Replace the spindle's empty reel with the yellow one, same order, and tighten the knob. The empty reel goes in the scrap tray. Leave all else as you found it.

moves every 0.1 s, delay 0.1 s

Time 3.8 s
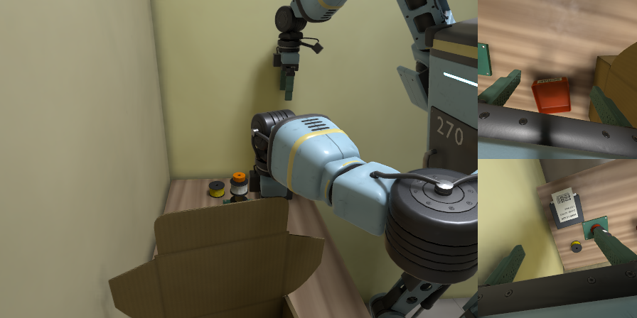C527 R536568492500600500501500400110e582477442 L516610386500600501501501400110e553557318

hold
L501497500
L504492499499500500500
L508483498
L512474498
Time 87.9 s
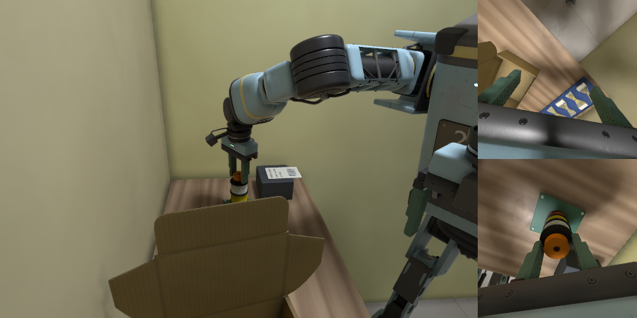C527 R500622451500600500430500571045e536529394 L567572321500600500559500419110e626532274

R501500500500447500500
R500500500500447500500e500496502
R500500500501446499500
R499500500500446500500e500496502
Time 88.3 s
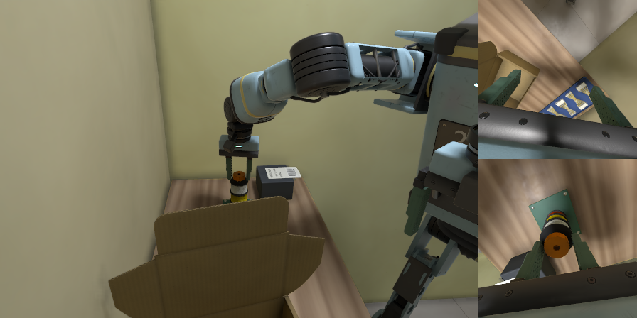C527 R500622451500600500400500499045e536528394 L567571321500600500559500419110e626531274

R500501500500446499500
R500499500500446500500e499496502
R501500500500446500500
R501500500500446500500e499496502
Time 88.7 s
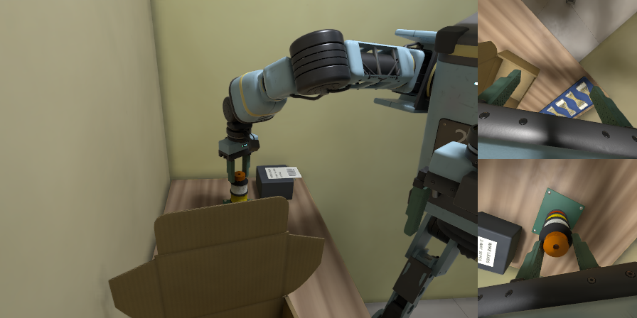C527 R500621451500600500432500426045e536527395 L567571321500600500559500419110e626531274

R500500500501446500500
R500500500501447500500e499496503
R500500500500446499500
R500500500500446499500
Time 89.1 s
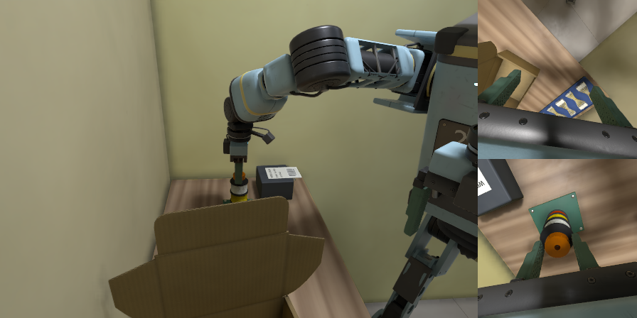C527 R500621451500600500507500400045e536526396 L567571321500600500559500419110e626531274

R500500500500446500500e499496503
R500500500500446500500
R500500500501446500500e499494504
R500500500501446500500
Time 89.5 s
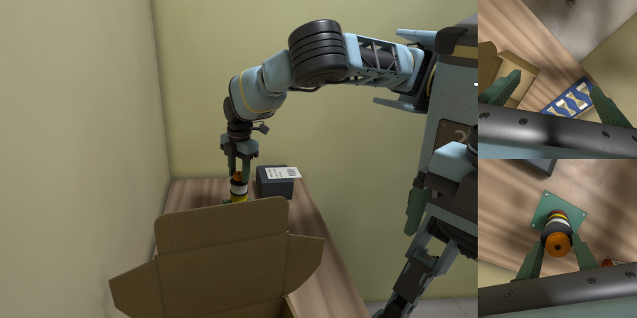C527 R500621451500600499577500436045e535524397 L567571321500600500559500419110e626531274

R500499500500450500460
R500500500500471499460
R500500500500497500460
R499500500500524500490e500501499
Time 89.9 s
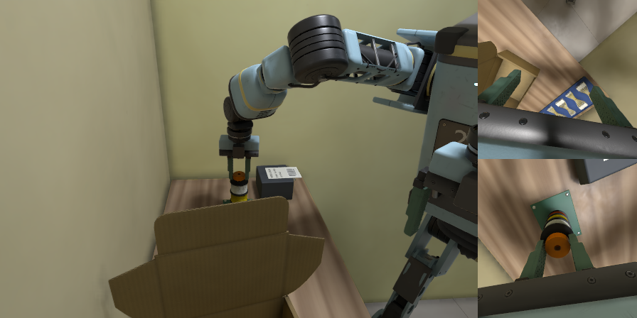C527 R500621451500600500600500495036e535522398 L567571321500600500559500419110e626531274

R499500500500544500490
R499500500500553501490
R499500500500555500500e501504498
R499500500500554501500
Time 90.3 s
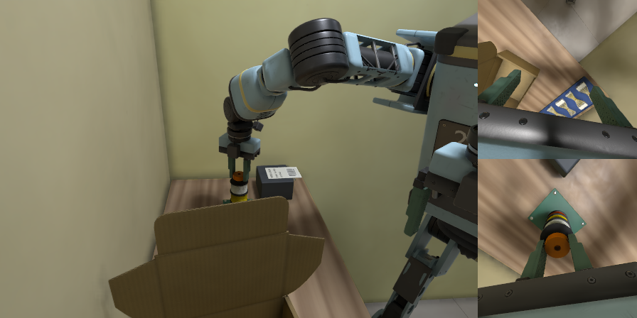C527 R500621451500600500584500445035e535524397 L567571321500600500559500419110e626532274

R498500500500553501500
R498500500500554501500e500504498
R498500500500554501500
R498500501500554501500
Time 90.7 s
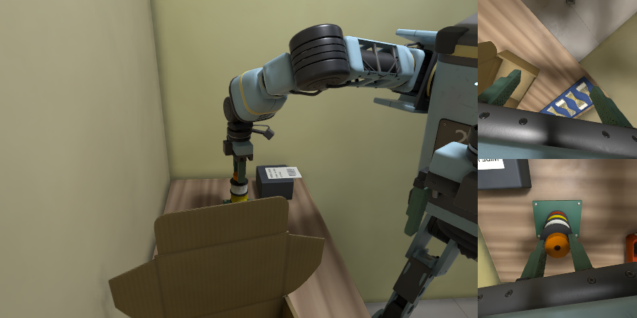C527 R500621450500600500518500402035e536526396 L567571321500600500559500419110e626531274

R498500501501554501500e501502498
R498500501501554501500
R498500501500554501500
R498500501500554501500e501502498
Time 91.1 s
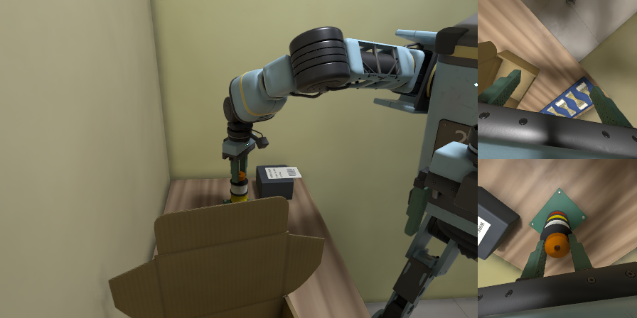C527 R500621450501600500442500419035e536527395 L567571321500600500559500419110e626531274

R498500501501554501500
R498500501501554501500e501501499
R498500501501554501500
R499500501501554501500
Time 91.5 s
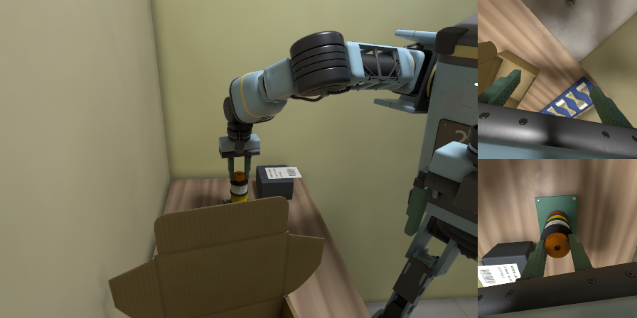C527 R500621450500600499401500486035e536528395 L567571321500600500559500419110e626531274

R499500501501554501500e501502498
R499500501500554501500
R499500501500554501500
R499500501501554500500e501502499
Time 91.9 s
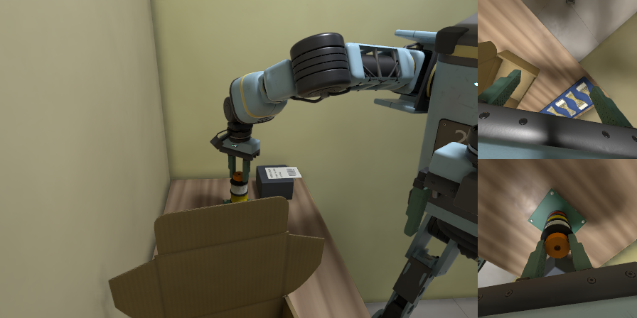C527 R500621450500600499416501554035e536529394 L567572321500600500559500419110e626531274

R499500501501554500500
R499500501500554501500
R499500501500554501500e500501499
R499500501501554500500
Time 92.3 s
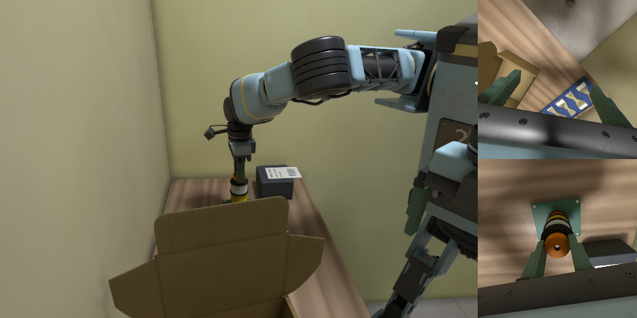C527 R500622450500600499491501600035e537530394 L567571321500600500559500419110e626531274

R499500501500551500500
R499500500500532501500
R499500500501511501500
hold
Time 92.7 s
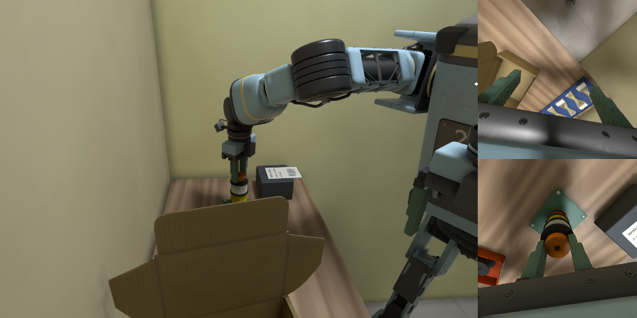C527 R500622450500600500555500583035e537531393 L567571321500600500559500419110e626531274

hold
R499500501500498500510
R499500501500492500500e499497501
R499500500501474500500
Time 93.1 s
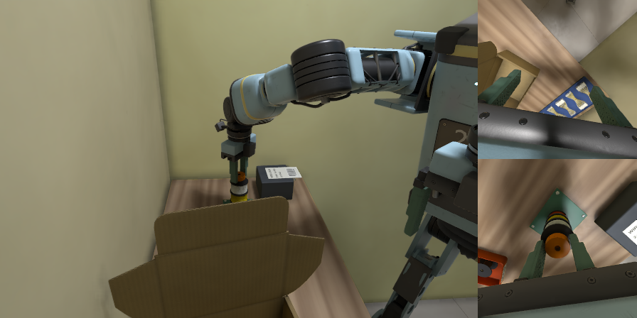C527 R500622451500600499554500584044e536531393 L567571321500600500559500419110e626531274

R500500499501456500500e501497500
R500500500500448500500
R500500500500447500500
R501501500500446500500e499499500
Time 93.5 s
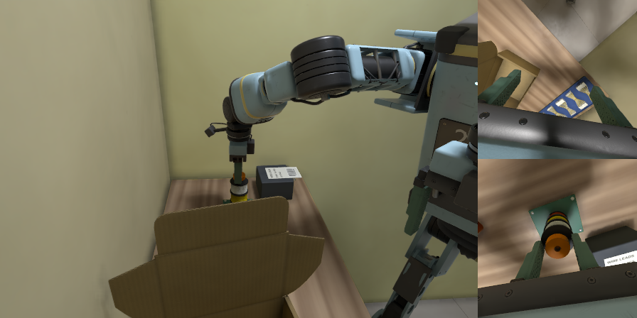C527 R500622451500600500493500600045e536530394 L567571321500600500559500419110e626531274

R500500500500446500500
R500500500500447500500e499497502
R500499500500446500500
R500500500500446500500
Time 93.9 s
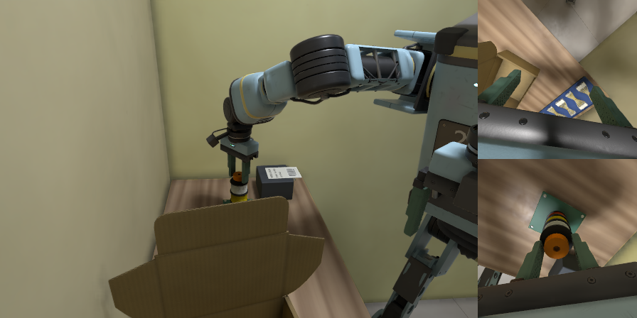C527 R500621450500600500423500564045e536529394 L567571321500600500559500419110e626532274

R500501500500446499500e499498501
R500500500500446499500
R500499500500446500500
R500499500500446500500e500496501
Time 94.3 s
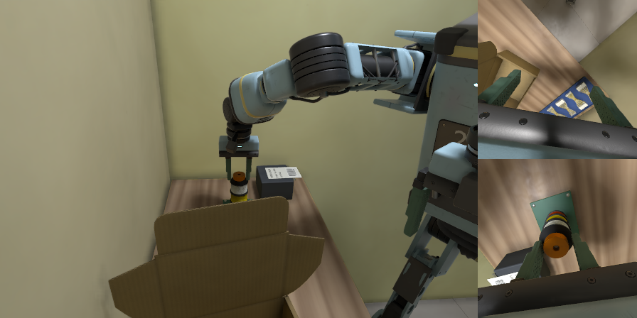C527 R500622450500600500400500498045e536529394 L567572321500600500559500419110e626532274

R500500500501446500500
R500501500500446500500e500496502
R501501500500446499500
R500500500500447500500
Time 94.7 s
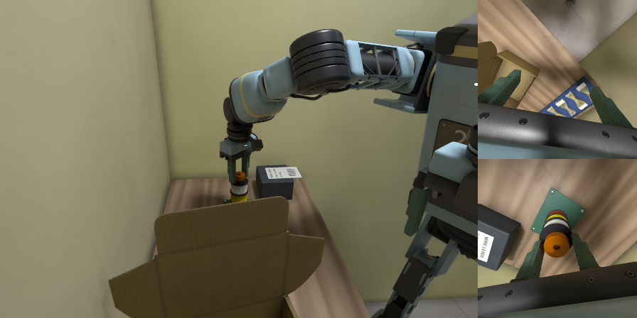C527 R500622450500600500440500420045e536527395 L567571321500600500559500419110e626531274

R500501501500447500500e499497502
R500500500500446500500
R500499500501446500500e499495502
R500500500501446500500
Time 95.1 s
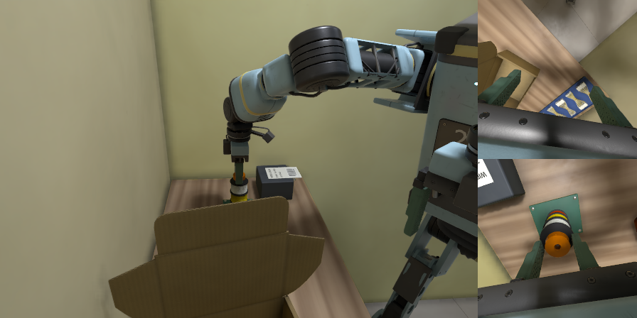C527 R500622451500600500506500400045e536526396 L567571321500600500559500419110e626531274

R500500500500446499500
R500499500500446499500e499495504
R500500500500446500500
R500500500500446500500e499495504
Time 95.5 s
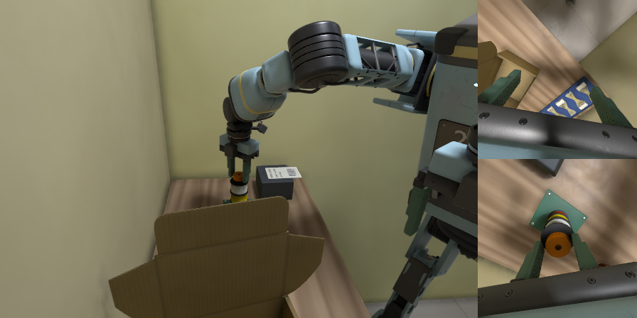C527 R500621451500600500583500444045e535525397 L567571321500600500559500419110e626531274

R501500500501450500460
R500500500500471500460
R500500500500497500462
R499500500500524500500
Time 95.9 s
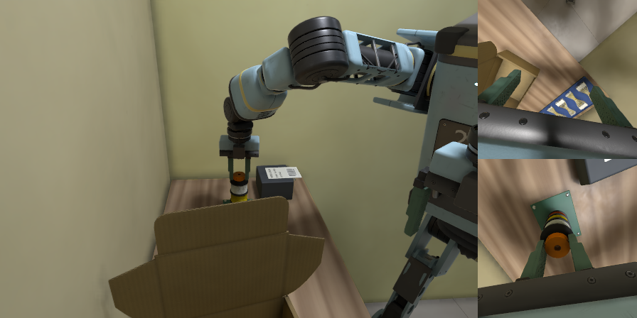C527 R500621451500600500600500496035e535523398 L567571321500600500559500419110e626531274

R499500500500544500500e500502499
R499500500500552501500
R499500500500554501500
R499500500500555500500e501504498
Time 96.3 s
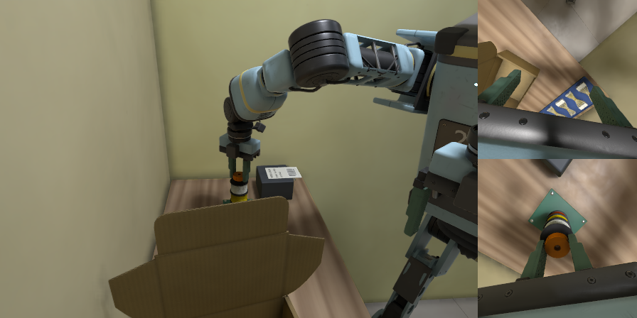C527 R500622451500600500578500437035e535524397 L567571321500600500559500419110e626532274

R498500500500554501500
R498500500500554501500
R498500500500554501500e500503498
R498500501500554501500
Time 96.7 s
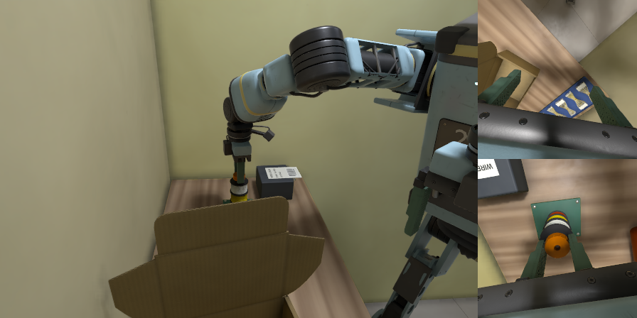C527 R500622450501600500508500400035e536526396 L567571321500600500559500419110e626531274

R498500501500554501500
R498500501501554501500e501502499
R498500501501554501500
R498500501501555501500
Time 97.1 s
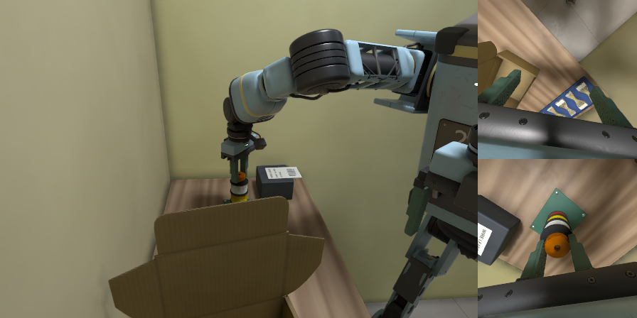C527 R500622450501600499434500425035e536527395 L567571321500600500559500419110e626531274

R498500501501555501500e501502498
R498500501501554501500
R498500501501554501500
R498500501501554501500e501502498
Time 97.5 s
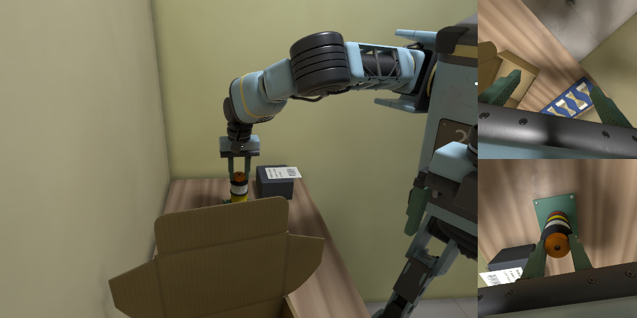C527 R500622450501600499400501496035e536528395 L567571321500600500559500419110e626531274

R499500501501554501500
R499500501501554501500
R499500501501554500500e501502498
R499500501501554500500
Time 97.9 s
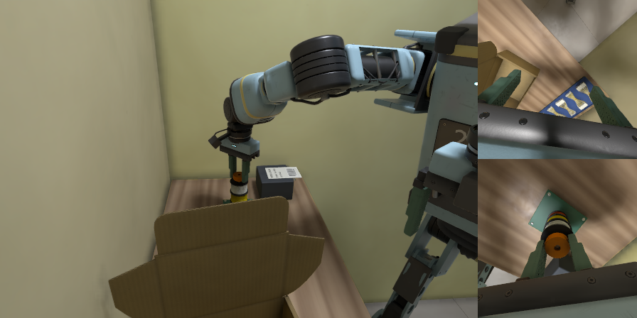C527 R500622450500600499429501570035e536529394 L567571321500600500559500419110e626531274

R499500501501554500500e500501499
R499500501501554500500
R499500501501554500500
R499500501501554500500e501501499
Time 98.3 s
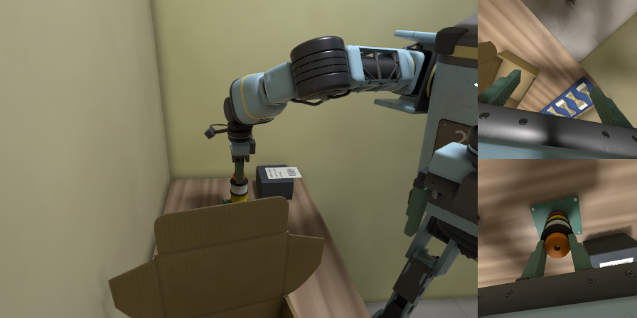C527 R500622450500600499501501600035e536530394 L567572321500600500559500419110e626532274

R499500501501550500500
R499500500501531500500
R499500500501511500500
hold
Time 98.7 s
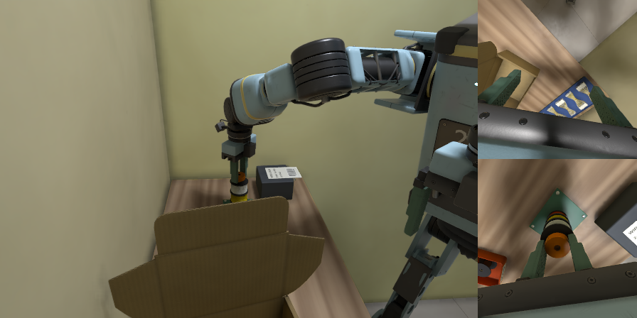C527 R500622450500600500556500583035e536531393 L567571321500600500559500419110e626531274

hold
R499500501501498500510
R499500500501492500500
R499500500501474500500
R500500500500456500500e499497501
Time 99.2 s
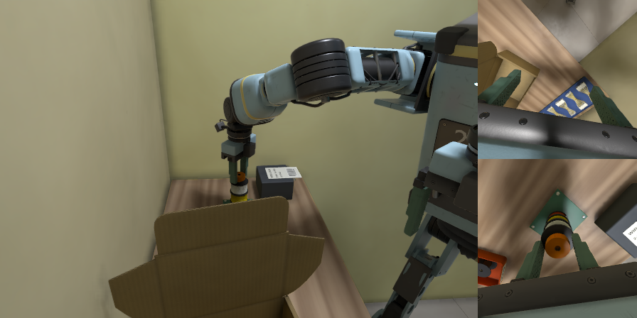C527 R500622451500600500555500584044e537531393 L567571321500600500559500419110e626531274

R501500500500447499500
R501500500500446499500e499497502
R500500500500446500500
R500500500500447500500
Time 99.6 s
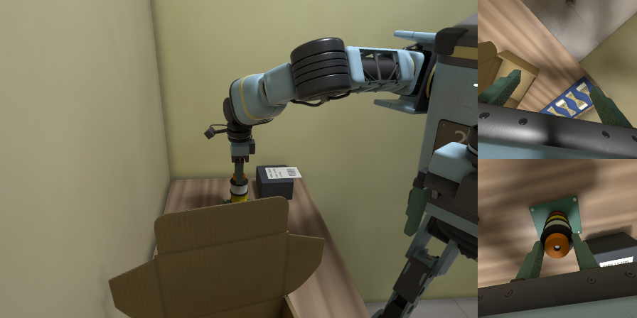C527 R500622450500600500483500598045e536530394 L567571321500600500559500419110e626532274

R500501500501446500500e500499501
R499500500500446500500
R500500500500446500500
R501501501500446500500e499498501
